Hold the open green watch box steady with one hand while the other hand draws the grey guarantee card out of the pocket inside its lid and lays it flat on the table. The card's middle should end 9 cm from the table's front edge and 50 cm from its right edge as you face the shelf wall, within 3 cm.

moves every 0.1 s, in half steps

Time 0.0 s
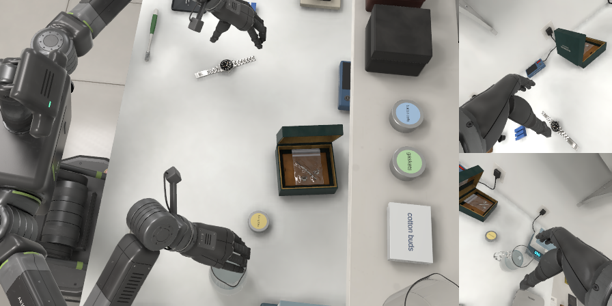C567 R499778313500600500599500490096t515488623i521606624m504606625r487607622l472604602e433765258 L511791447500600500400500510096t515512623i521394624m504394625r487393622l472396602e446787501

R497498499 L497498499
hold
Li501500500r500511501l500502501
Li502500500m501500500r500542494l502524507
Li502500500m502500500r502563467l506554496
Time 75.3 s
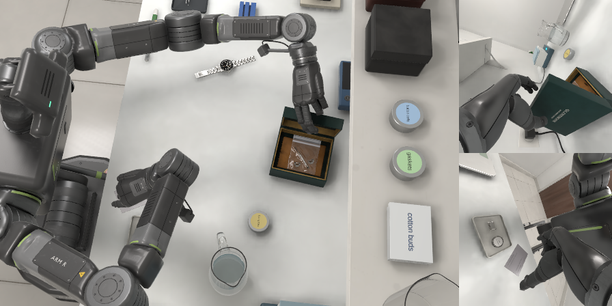C567 R450822355486594531409500459071t515488623i515604624m506543574r490541566l479539559e454758284 L559805401545581464526527593071t515494625i524409626m506408625r490459561l478460556e477796458

L493466493t500518499i500487500m500484500r500500502l500500503
L490456490t500515498i500491500m500488500l500500502
L490456490i500494499r500500502
L489456491i500495499r500500502
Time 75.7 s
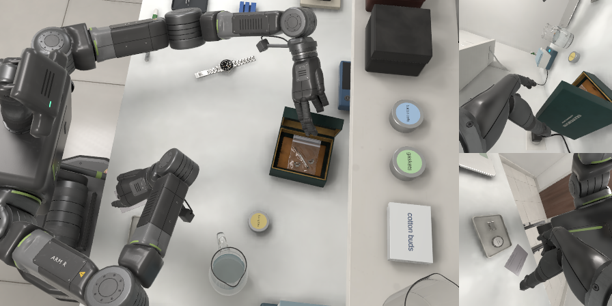C567 R450822355486594531409500459071t515488623i515604624m506543574r490541566l479539559e454758284 L558798400545581464526527593096t515511623i524397625m506394625r490459563l478460558e477792457

L487458495r500500502l501500501
L479454498r500500502
L471452503l501501501
L461452510
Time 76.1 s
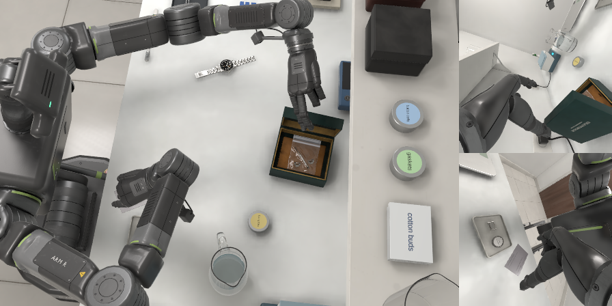C567 R450822355486594531409500459071t515488623i515604624m506543574r490541566l479539559e454758284 L555789399545581464526527593096t515512623i524395625m506394625r490459565l479460559e477789459

L456456513
L470472509
L487488502
hold
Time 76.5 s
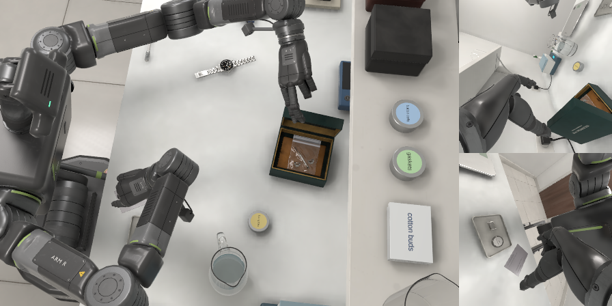C567 R450822355486594531409500459071t515488623i515604624m506543574r490541566l479539559e454758284 L549783401546581464526527593096t515512623i524395625m506394625r490460566l479461560e476789463

hold
L497498499
hold
hold
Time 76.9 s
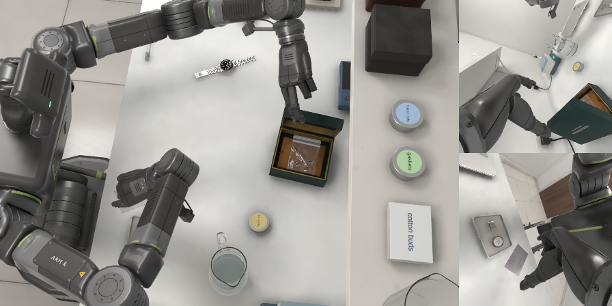C567 R450822355486594531409500459071t515488623i515604624m506543574r490541566l479539559e454758284 L549783401545581464526527593096t515512623i524395625m506394625r490460566l479461560e476789463

hold
L496498498
Le499494503
hold
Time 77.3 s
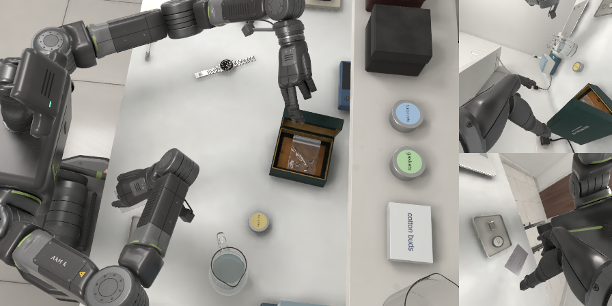C567 R450822355486594531409500459071t515488623i515604624m506543574r490541566l479539559e454758284 L549783401545582464526527593096t515512623i524395625m506394625r490460566l479461560e475789464

hold
hold
hold
hold
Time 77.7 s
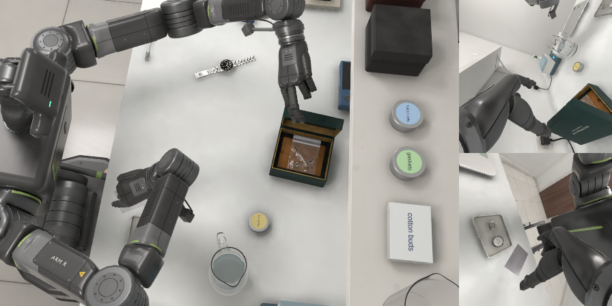C567 R450822355486594531409500459071t515488623i515604624m506543574r490541566l479539559e454758284 L549783401545581464526527593096t515512623i524395625m506394625r490460566l479461560e475789464

hold
hold
hold
hold
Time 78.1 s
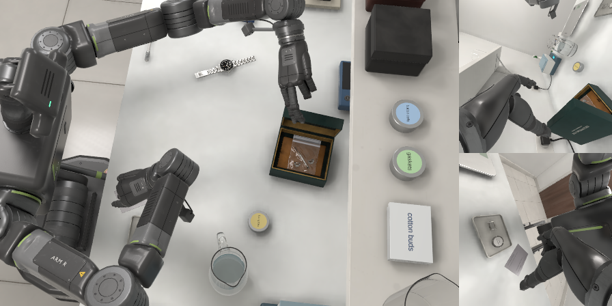C567 R450822355486594531409500459071t515488623i515604624m506543574r490541566l479539559e454758284 L549783401545581464526527593096t515512623i524395625m506394625r490460566l479461560e475789464

hold
hold
hold
hold
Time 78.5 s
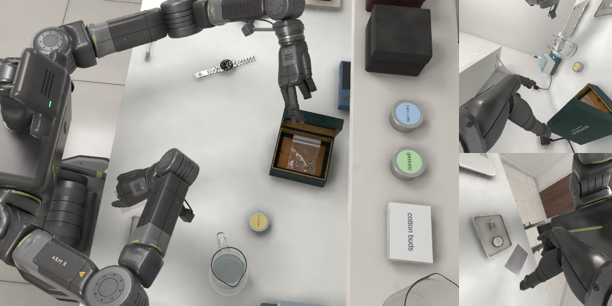C567 R450822355486594531409500459071t515488623i515604624m506543574r490541566l479539559e454758284 L549783401545581464526527593096t515512623i524395625m506394625r490460566l479461560e475789464

hold
hold
hold
hold
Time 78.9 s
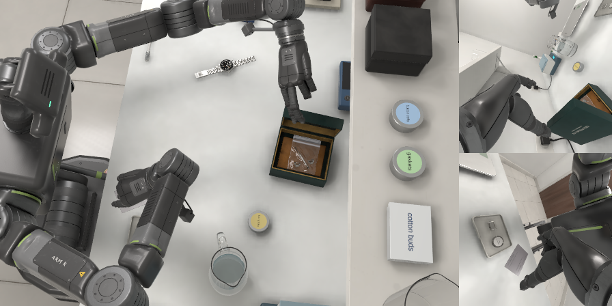C567 R450822355486594531409500459071t515488623i515604624m506543574r490541566l479539559e454758284 L549783401545581464526527593096t515512623i524395625m506394625r490460566l479461560e475789464

hold
hold
hold
hold
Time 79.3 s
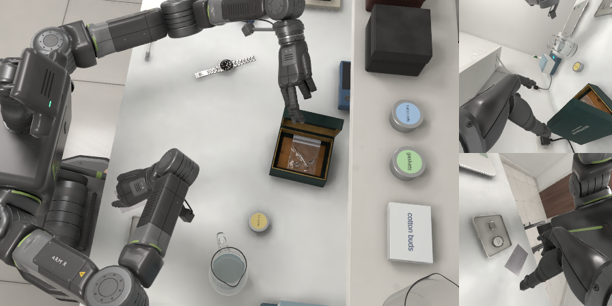C567 R450822355486594531409500459071t515488623i515604624m506543574r490541566l479539559e454758284 L549783401545581464526527593096t515512623i524395625m506394625r490460566l479461560e475789464

hold
hold
hold
hold
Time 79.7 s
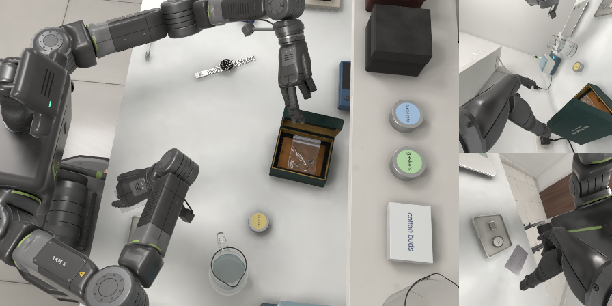C567 R450822355486594531409500459071t515488623i515604624m506543574r490541566l479539559e454758284 L549783401545581464526527593096t515512623i524395625m506394625r490460566l479461560e475789464

hold
hold
hold
hold
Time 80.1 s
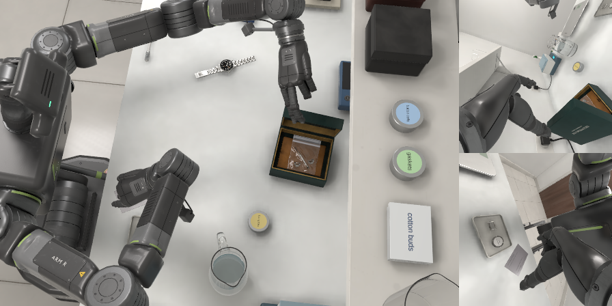C567 R450822355486594531409500459071t515488623i515604624m506543574r490541566l479539559e454758284 L549783401545581464526527593096t515512623i524395625m506394625r490460566l479461560e475789464

hold
hold
hold
hold
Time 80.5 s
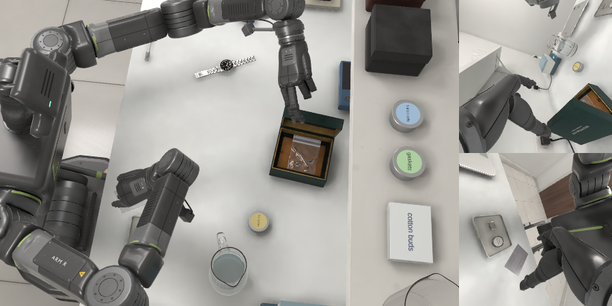C567 R450822355486594531409500459071t515488623i515604624m506543574r490541566l479539559e454758284 L549783401545581464526527593096t515512623i524395625m506394625r490460566l479461560e475789464

hold
hold
hold
hold
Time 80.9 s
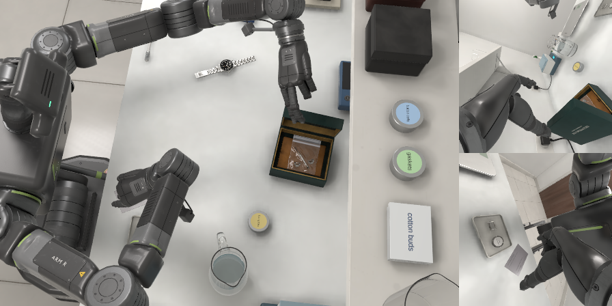C567 R450822355486594531409500459071t515488623i515604624m506543574r490541566l479539559e454758284 L549783401545581464526527593096t515512623i524395625m506394625r490460566l479461560e475789464

done
